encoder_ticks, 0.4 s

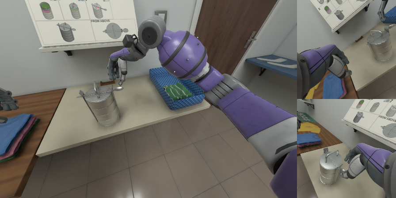R joints 102 32 -47 101 70 -77 33, 568 -17 1027, -5 33 -94, 86 50 12, 37, tips 15 21 124, 21 74 126, 4 73 125, -13 72 122. L joints 77 67 -14 132 67 -93 40, 468 274 1041, 14 -1 -99, -99 9 -14, 24, tips 15 -27 125, 21 -66 125, 4 -66 125, -12 -67 121. Torso joints 355. Base. Head -19 42. Camera 187 -27 1241, 70 -24 -67, -32 -95 0
3203,2411,1510,3199,2846,1177,2420,37,15,21,124,21,74,126,4,73,125,-13,72,122,2921,2815,1892,3546,2810,991,2502,24,15,-27,125,21,-66,125,4,-66,125,-12,-67,121,355,0,0,2048,1833,2527

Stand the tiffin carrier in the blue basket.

3237,2352,1509,3116,2933,1179,2199,29,15,26,124,21,65,125,4,67,125,-13,68,122,2920,2816,1892,3546,2810,992,2502,24,15,-27,125,21,-66,125,4,-66,125,-12,-67,121,355,0,0,2048,1833,2527
